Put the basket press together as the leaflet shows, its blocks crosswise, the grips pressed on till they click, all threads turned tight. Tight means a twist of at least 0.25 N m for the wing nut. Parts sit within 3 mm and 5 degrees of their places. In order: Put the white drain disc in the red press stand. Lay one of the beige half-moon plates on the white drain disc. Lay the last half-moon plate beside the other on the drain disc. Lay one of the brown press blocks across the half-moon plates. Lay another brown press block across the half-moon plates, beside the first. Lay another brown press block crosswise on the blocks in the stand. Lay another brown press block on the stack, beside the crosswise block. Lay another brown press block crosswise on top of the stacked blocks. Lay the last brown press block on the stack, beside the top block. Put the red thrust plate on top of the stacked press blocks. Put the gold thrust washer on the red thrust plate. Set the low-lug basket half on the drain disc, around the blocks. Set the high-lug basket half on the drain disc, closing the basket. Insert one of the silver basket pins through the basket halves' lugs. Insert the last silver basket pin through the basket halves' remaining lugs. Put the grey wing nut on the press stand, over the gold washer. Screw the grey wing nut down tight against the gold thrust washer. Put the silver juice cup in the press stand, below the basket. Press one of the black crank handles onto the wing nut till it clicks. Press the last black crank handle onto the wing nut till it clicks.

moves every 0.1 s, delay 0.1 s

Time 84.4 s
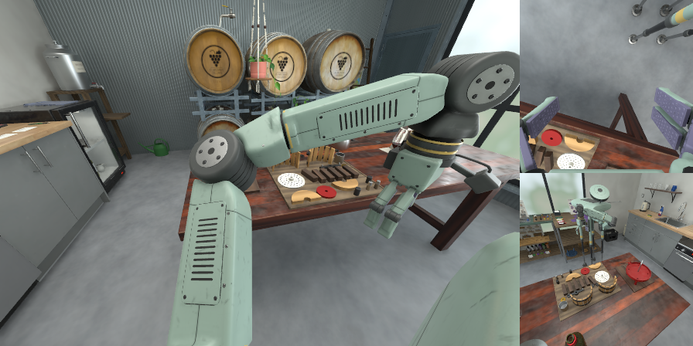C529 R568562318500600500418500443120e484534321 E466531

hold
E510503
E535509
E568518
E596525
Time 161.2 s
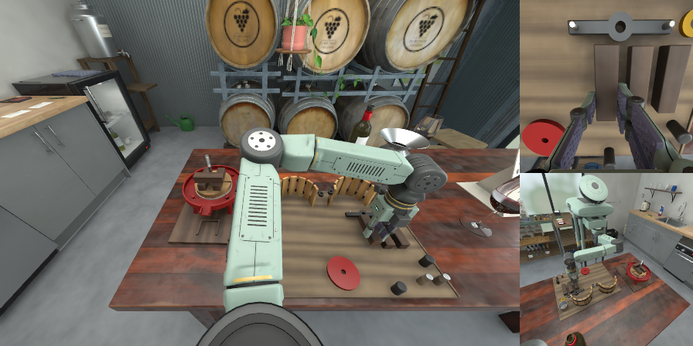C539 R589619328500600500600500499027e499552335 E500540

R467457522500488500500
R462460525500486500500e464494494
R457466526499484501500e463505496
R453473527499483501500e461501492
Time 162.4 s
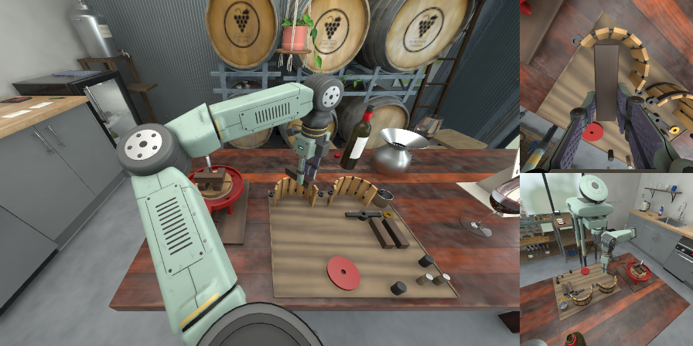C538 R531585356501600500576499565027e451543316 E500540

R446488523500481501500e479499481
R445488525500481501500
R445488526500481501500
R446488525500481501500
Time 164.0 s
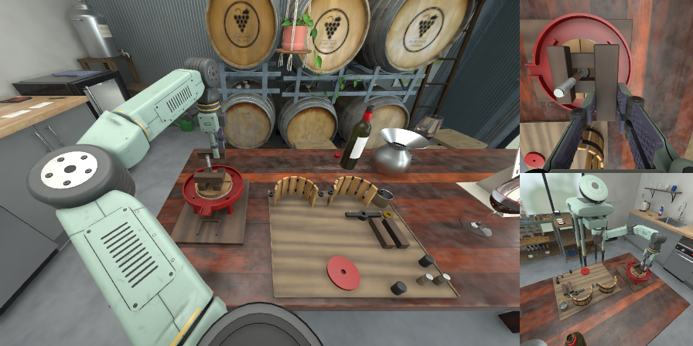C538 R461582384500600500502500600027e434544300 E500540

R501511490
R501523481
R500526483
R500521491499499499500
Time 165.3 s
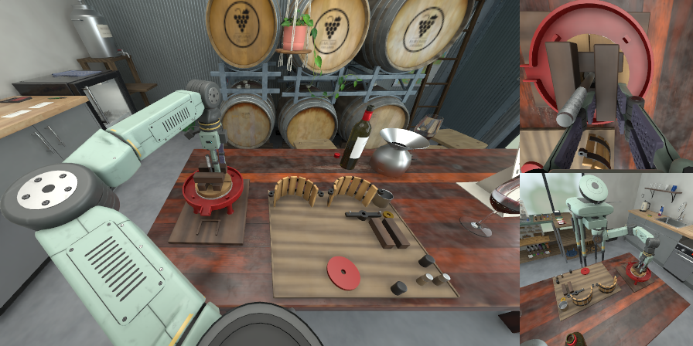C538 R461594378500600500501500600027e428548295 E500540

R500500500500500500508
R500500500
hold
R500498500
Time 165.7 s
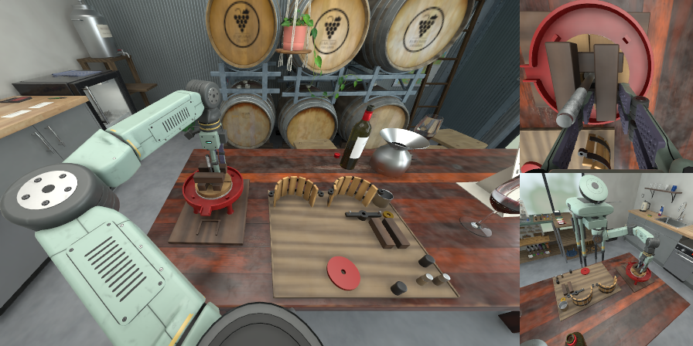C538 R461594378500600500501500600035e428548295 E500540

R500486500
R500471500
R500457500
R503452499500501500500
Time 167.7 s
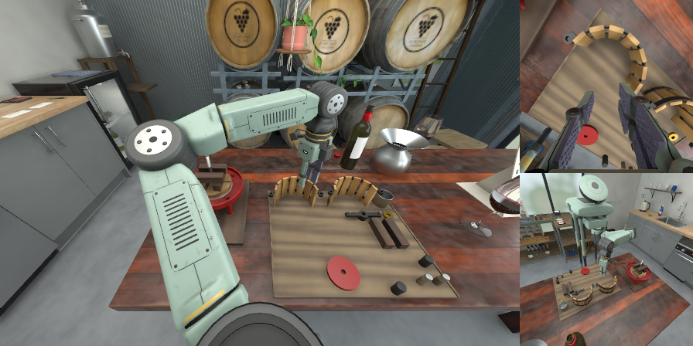C538 R540591355499600500578500563035e458542320 E500540

R556516484500517499500
R556516483500518499500
R556518484500518500500e547513518
R555520484500518500500
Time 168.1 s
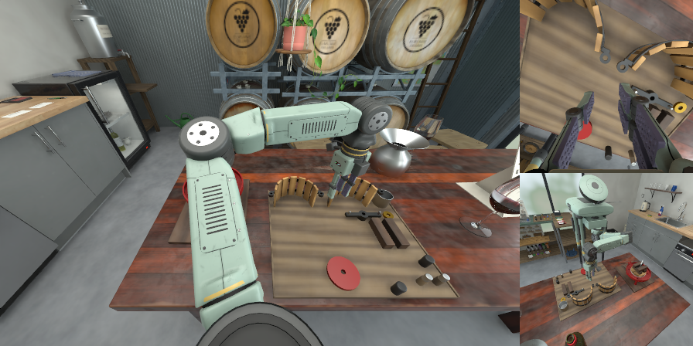C538 R564598349500600500592500540035e476545329 E500540

R555522484500517499500
R553522485501517499500
R548520486501515499500
R541517488500513499500
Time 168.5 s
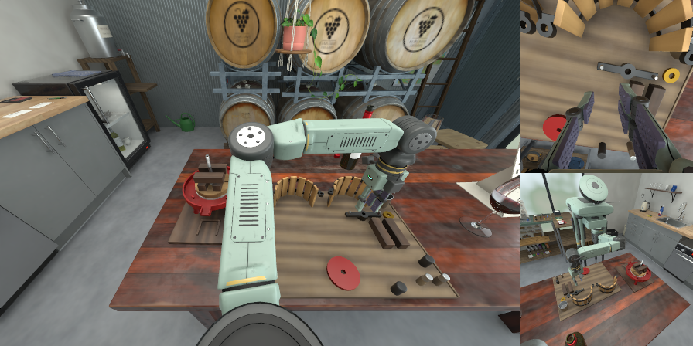C538 R587607342499600500599501515035e498550335 E500540

R529512492500510499500
R518507496501506499500
R509503499
R503501499
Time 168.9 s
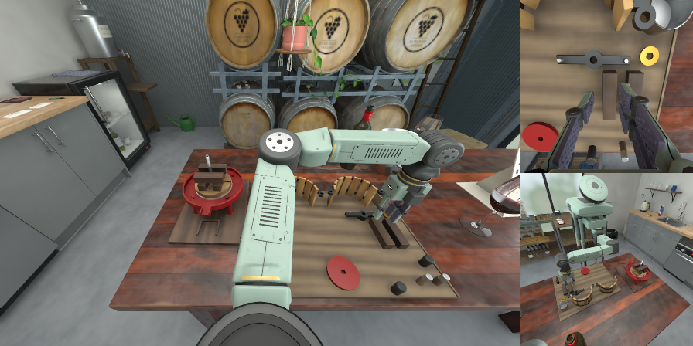C538 R601612338499600500600501500035e511554335 E500540

hold
hold
hold
hold
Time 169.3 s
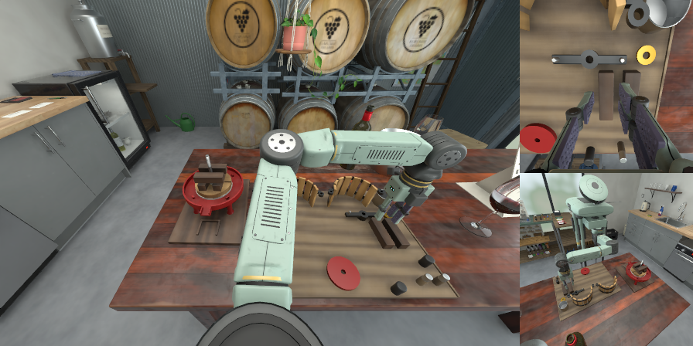C538 R601613338500600500600500500035e511554335 E500540

R500514500499501500500
R500527500
R500530500500501500500
R500523500
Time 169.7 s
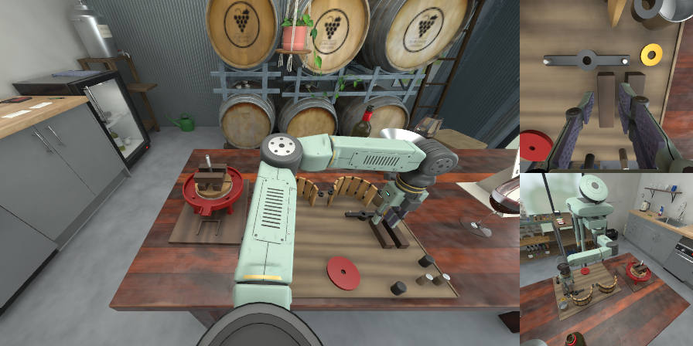C538 R601620338500600500600500499035e511557336 E500540

R500516500
R500512500
R500506500
hold
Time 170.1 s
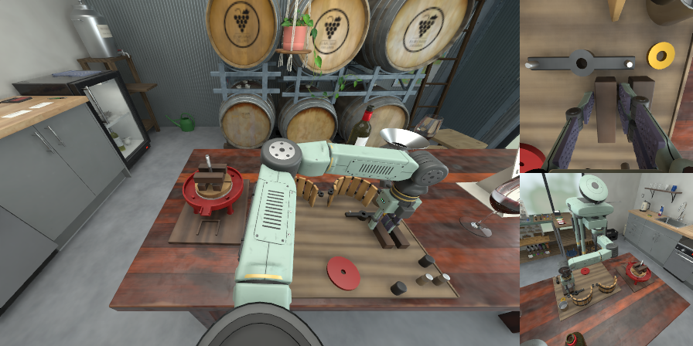C539 R601626338500600500600500499035e511560337 E500540

hold
R500500500500500500481
hold
hold
hold
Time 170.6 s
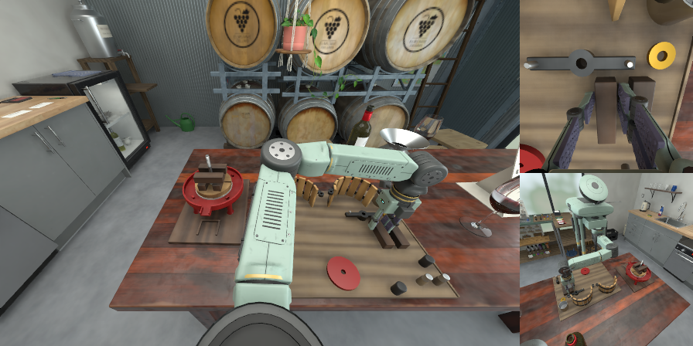C538 R601627338500600500600500499030e511561337 E500540

hold
hold
hold
hold
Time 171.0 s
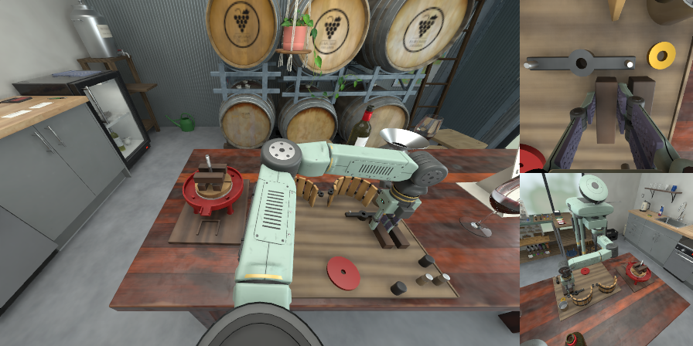C538 R601627338500600500600500499027e511561337 E500540

hold
hold
R500482500
R497465501
R482457506
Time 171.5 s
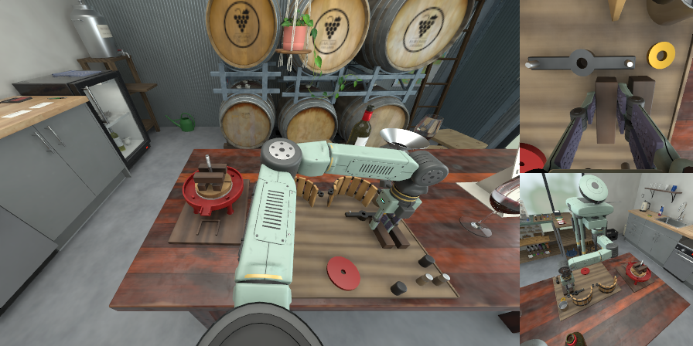C539 R601624338500600500600500499027e511559336 E500540

R466461510
R453464514e457487498
R447469516e452490496
R445474517
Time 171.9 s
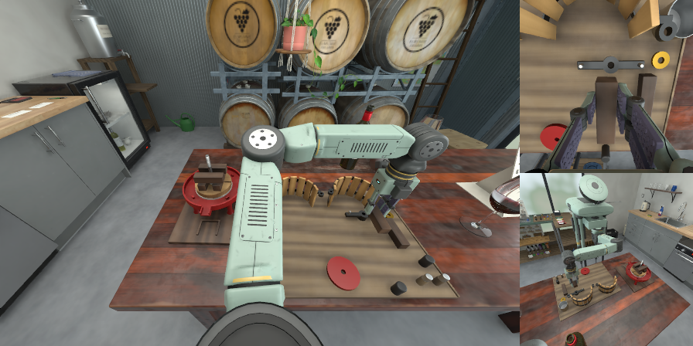C538 R589607342501600501600499499027e499551335 E500540

R445476516
R443478516
R443481517
R442484518499501501500
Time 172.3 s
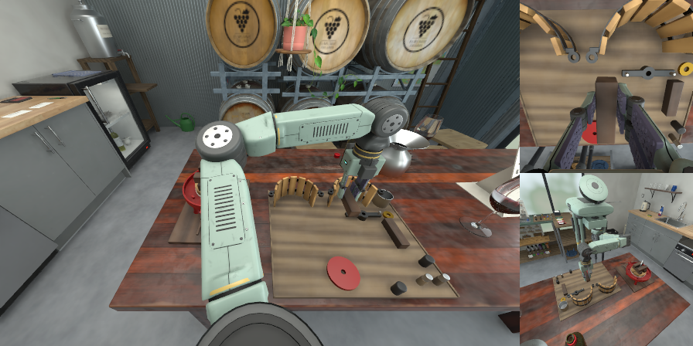C538 R565596348501600500600499499027e477548331 E500540

R442487517
R441488517e458505481
R440488518
R441488518
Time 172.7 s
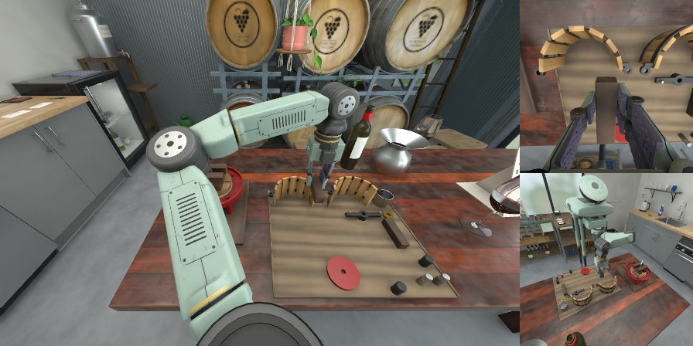C538 R540590356500600500600500498027e458548323 E500540

R440487518
R441488517
R441488518501500500500e473491473
R441488518e478488474
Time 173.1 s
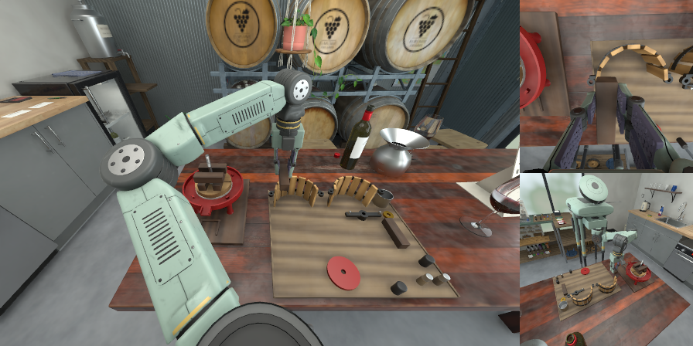C538 R515584363500600499600500498027e444549313 E500540

R440487518
R441488517
R444488517500501501500
R448489515
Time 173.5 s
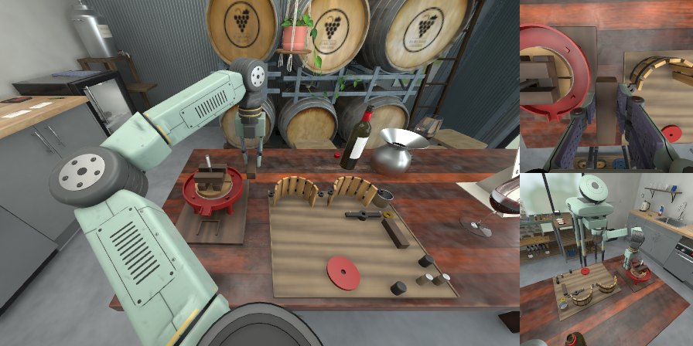C538 R490579370501600500600499498027e435547303 E500540

R456491513
R467494510
R479496507
R491498503
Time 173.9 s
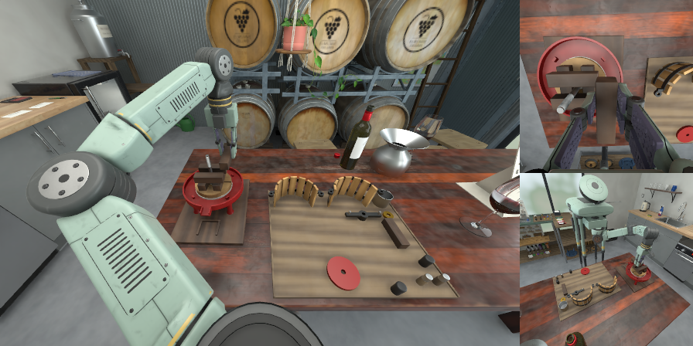C538 R471576375501600500600499497027e433546300 E500540

R498499501
hold
hold
R490512501500499500500e495498492
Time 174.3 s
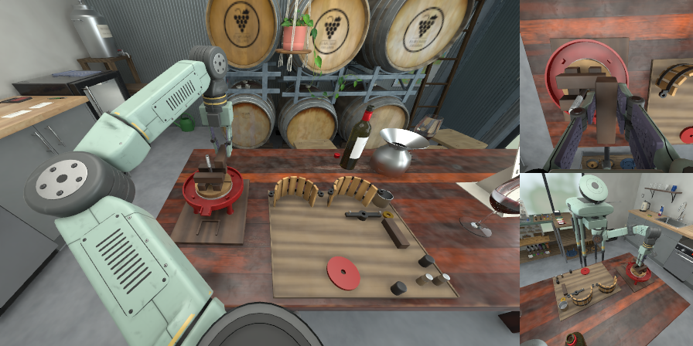C538 R468575376500600500600500497027e432546300 E500540

R480523501e491500487
R481526501
R491522500
R497515500
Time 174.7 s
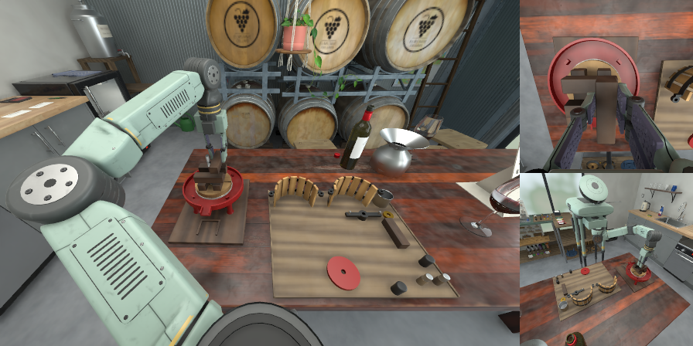C538 R462582376500600500600500498027e430547296 E500540

R499509500
R499504500
R500501500
hold
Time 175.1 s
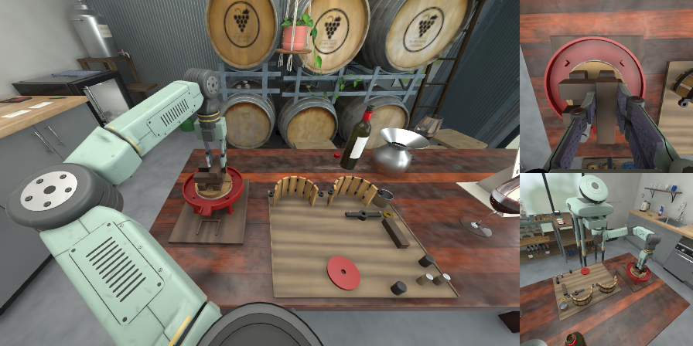C538 R461587376500600500600500498027e429549296 E500540

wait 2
R501499499
R501500499
R500500500500500500510
R500500500500500500508
hold
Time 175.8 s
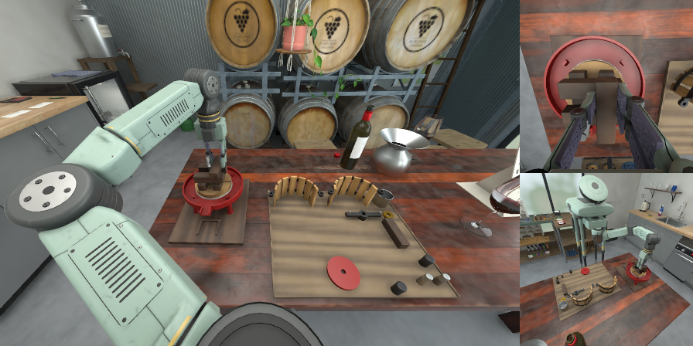C538 R462587376500600500600500498027e428549296 E500540

hold
R500498500
R500488500
R500477500
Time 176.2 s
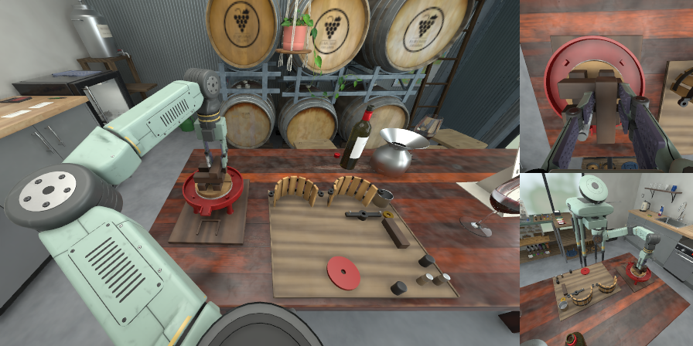C538 R462586376500600500600500498035e428549295 E500540

R500474500
R500478500
R500483500
R501485500
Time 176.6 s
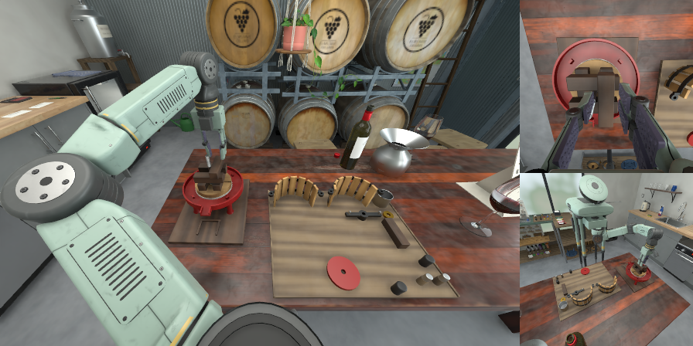C538 R462577376500600500600500498035e431544296 E500540

R504486498500502500500
R508488495500505500500
R514493492500509500500
R521497488500513500500
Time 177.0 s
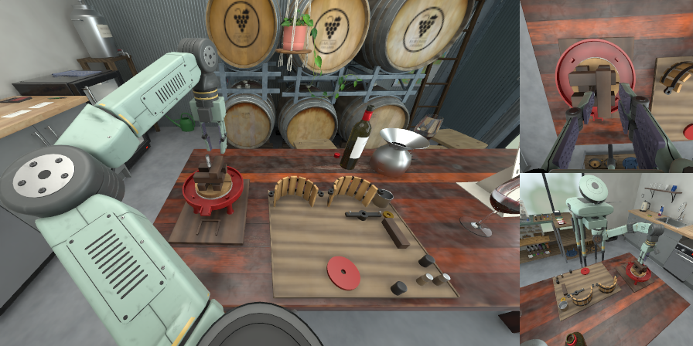C538 R463571375500600500600500495035e432541296 E500540

R527502484500516500500
R531505481500519500500
R537509476500524500500
R541513470500527499500
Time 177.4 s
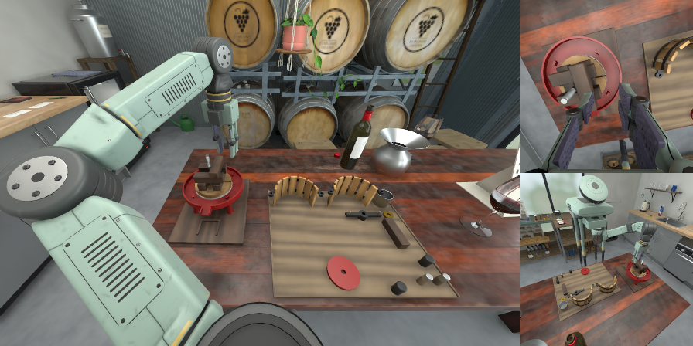C538 R474571369499600500596501472035e432542296 E500540

R544515465499530499500
R545516462499532500500
R545516462499531500500e501501503
R546516461499532499500e504496504
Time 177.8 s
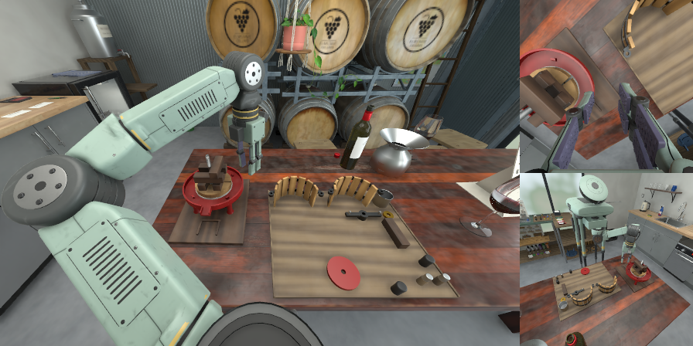C538 R493577355499600501575501434035e430545296 E500540

R545516461499532499500
R546516461499533499503
R549517465499532499500
R550516470499531499508
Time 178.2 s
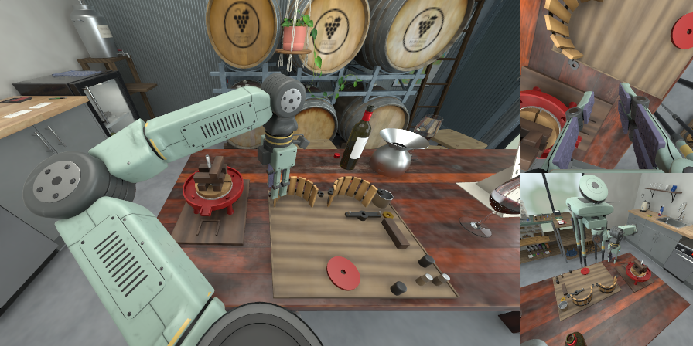C538 R512585338499600501536501407035e433546301 E500540

R553516476499532499500
R554516483500532500500
R558516490500532500500
R560516496500532499500
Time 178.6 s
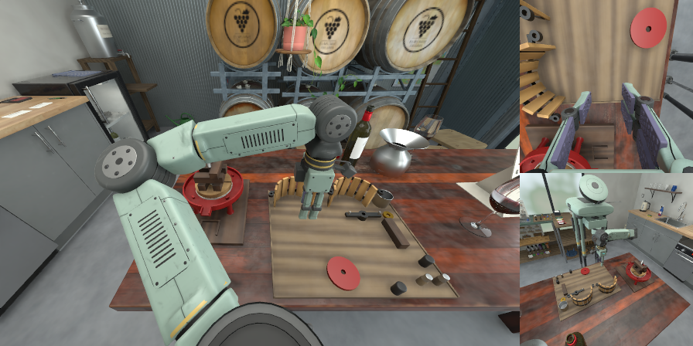C538 R534591328499600500491500400043e447548315 E500540

R561517501500533499500
R559517504500532499500
R559516504500532499500
R560516504500532499500
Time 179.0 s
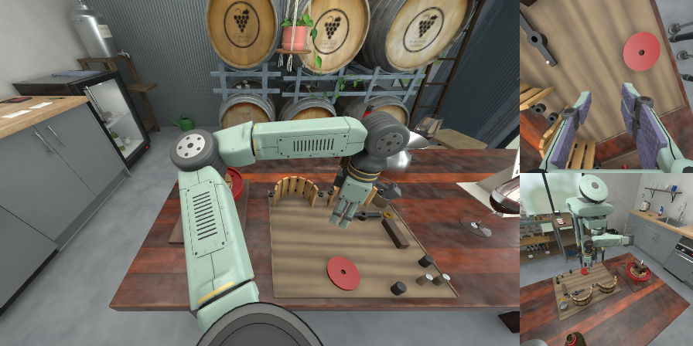C538 R559598328499600500446500416043e471552330 E500540

R560516503500532499500
R561516502500532499500
R561517500501532499500
R560517498501531499500
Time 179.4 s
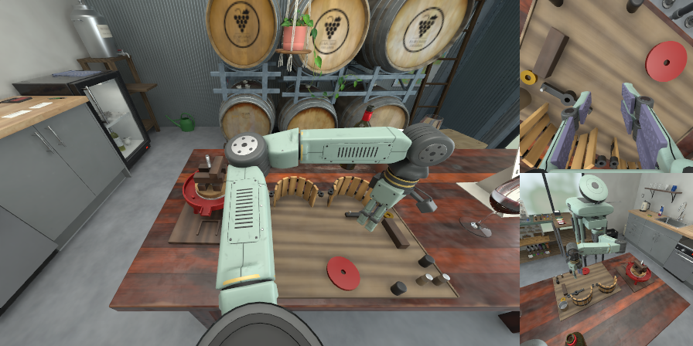C538 R585605329499600499413499450043e496557336 E500540

R553514497501528499500
R545512497501524498500
R532509499500517498500
R521506500500511499500
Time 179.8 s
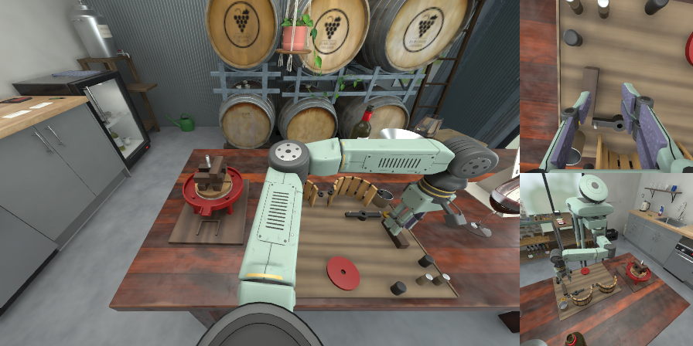C538 R608611328499600500401499490043e519561336 E500540

R510503501501505499500
hold
hold
R500499500500500500500
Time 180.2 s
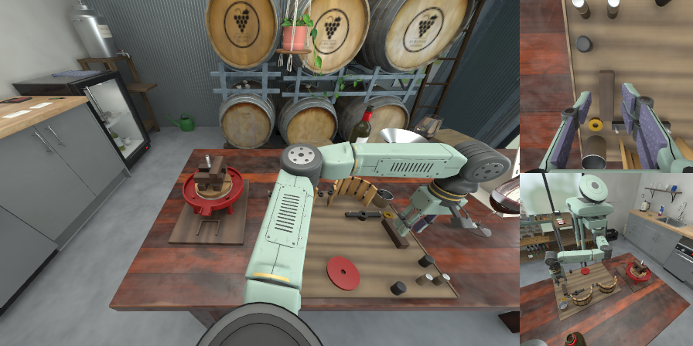C538 R613613328500600500400500500043e524563335 E500540

hold
R500502500
R499514501
R499526501500501500500
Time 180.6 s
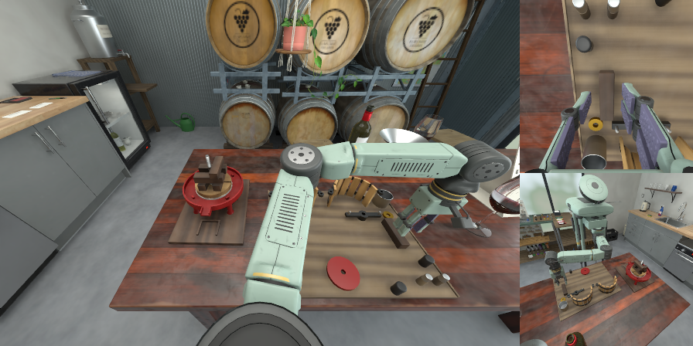C538 R613613328500600500400500500043e524563335 E500540

R500528500
R500524500
R500516500
R499511500
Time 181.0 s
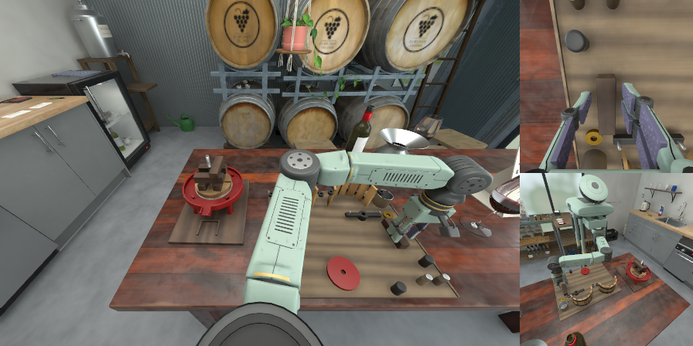C538 R613624328500600500400500501043e523568335 E500540

R500505500
R500502500
hold
R500500500500500500473
